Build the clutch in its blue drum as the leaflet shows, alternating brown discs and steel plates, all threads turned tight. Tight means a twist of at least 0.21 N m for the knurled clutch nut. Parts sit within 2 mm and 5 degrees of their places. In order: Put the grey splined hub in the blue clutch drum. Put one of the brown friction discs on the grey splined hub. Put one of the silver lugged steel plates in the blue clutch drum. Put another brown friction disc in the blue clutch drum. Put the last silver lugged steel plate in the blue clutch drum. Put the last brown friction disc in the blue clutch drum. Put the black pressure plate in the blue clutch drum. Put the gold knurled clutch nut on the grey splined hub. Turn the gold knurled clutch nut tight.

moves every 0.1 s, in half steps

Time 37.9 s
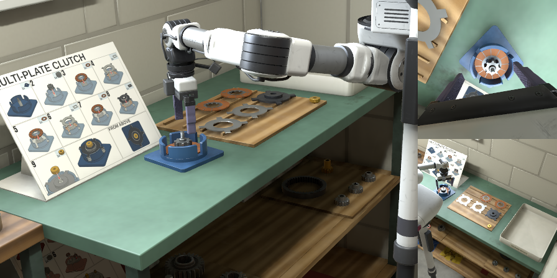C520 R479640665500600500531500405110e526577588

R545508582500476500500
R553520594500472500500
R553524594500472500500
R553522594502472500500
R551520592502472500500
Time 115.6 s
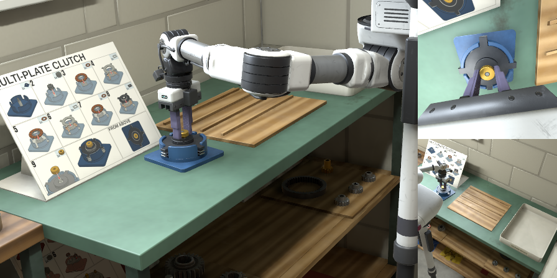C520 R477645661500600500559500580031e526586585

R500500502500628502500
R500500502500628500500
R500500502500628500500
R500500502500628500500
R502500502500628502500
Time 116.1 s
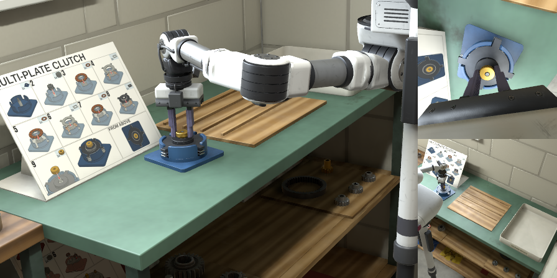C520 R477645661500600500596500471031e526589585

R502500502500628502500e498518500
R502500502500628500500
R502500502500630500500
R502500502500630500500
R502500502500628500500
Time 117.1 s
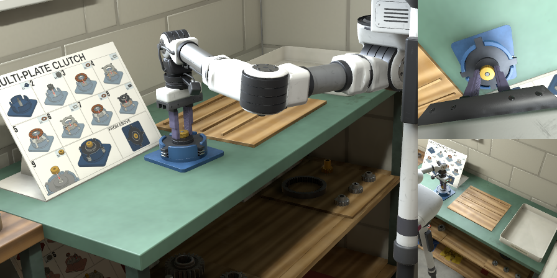C520 R477645661500600500428500431031e525594585

R502498500500508500500
R500500500
hold
hold
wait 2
R500500500500450500500
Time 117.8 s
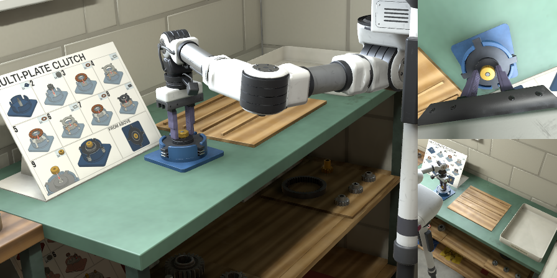C520 R477645661500600500423500436038e525594585

R500500500500400500500e500498500
R500500500500374500500
R500500500500372500500
R500500500500372500500
R500500500500372500500
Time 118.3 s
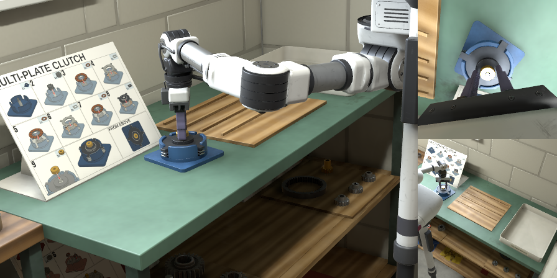C520 R477645661500600500513500401038e525593585

R500500500502372498500
R500500500502372500500
R500500498500372500500e503496497
R500500500500372500500
R500500500500372498500
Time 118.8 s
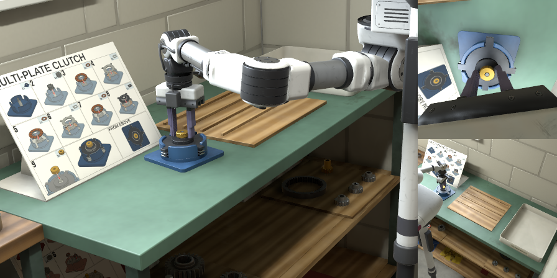C520 R477645661500600500595500469038e525590585

R500500500500372500500
R500500500500372500500
R500500500502372500500
R500500500502372500500
R500500500500372500500
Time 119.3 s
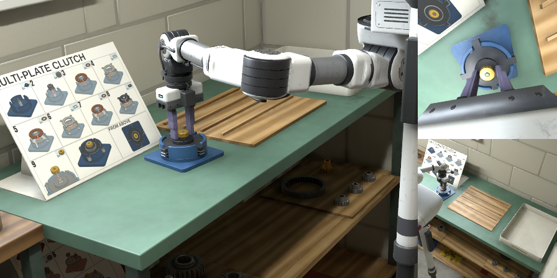C520 R477645661500600500569500572038e526586585

R500500500500372500500
R500500500500372500500e502488500
R500500500500372500500
R500500500500374500500
R500500500500376500500
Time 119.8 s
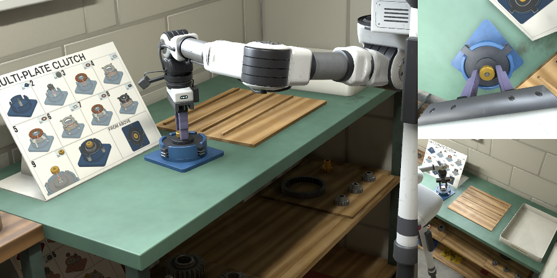C520 R477645661500600500465500594038e526582586

R500500500500384500462
R500498500502424500500
R500500500502468500500
R500500500500492500500
R500500500
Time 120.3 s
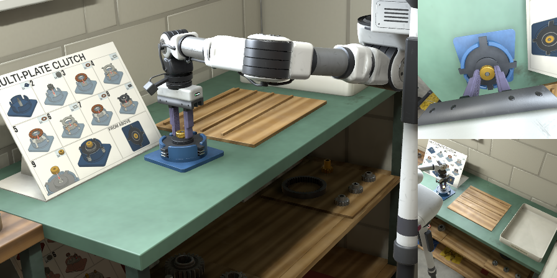C520 R477645661500600500420500561031e527579586

hold
hold
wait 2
R500500500500544500504
R500500500500588500500
R500500500500610500500
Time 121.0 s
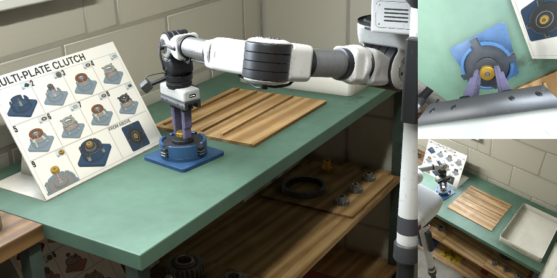C520 R477645661500600500449500586031e527580586

R500500500500610500500
R500500500500610500500
R500500500500610500500
R500500500500610502500e496522499
R500500502500610502500
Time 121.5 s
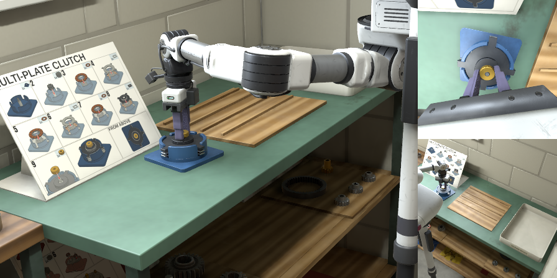C520 R477645661500600500542500591031e526585585

R500500502500610502500
R500500502500610500500
R500500502500610500500
R500500502500610502500
R500500502500610502500
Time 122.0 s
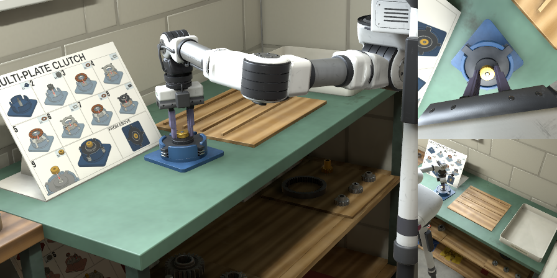C520 R477645661500600500598500518031e526588585

R500500502500610502500
R500500502500610500500
R502500502500610500500
R502500502500610500500
R502500502500608500500
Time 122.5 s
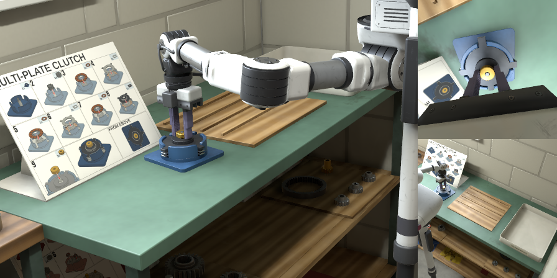C520 R477645661500600500577500436031e525591585

R502500502500600500500
R502500502500590500500
R502500502500576500500
R500500500500562502500
R500500500500550502500e500512498
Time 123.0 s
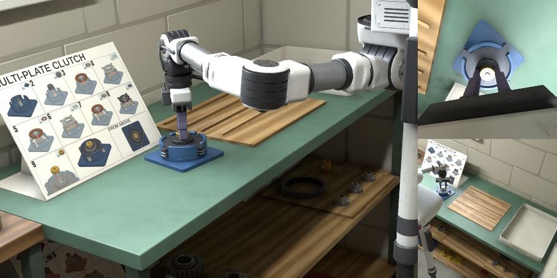C520 R477645661500600500511500401030e525592585

R500500500500540500500
R500500500500526500500
hold
hold
R500500500500502500519
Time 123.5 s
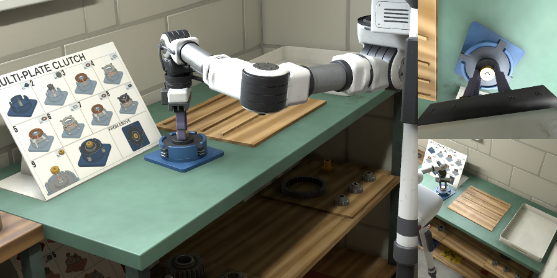C520 R477645661500600500497500400031e525594585

hold
hold
hold
R500496500500500500520
R500474500
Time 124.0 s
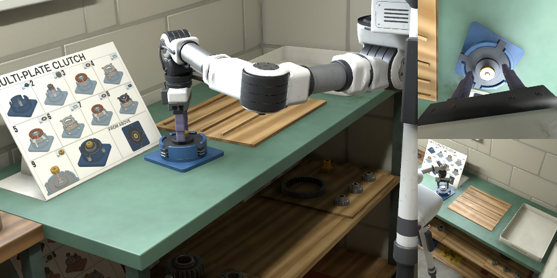C520 R477645661500600500496500400070e525594585

R500446500
R500420500
R500410500
R502422502
R500444502e505456507
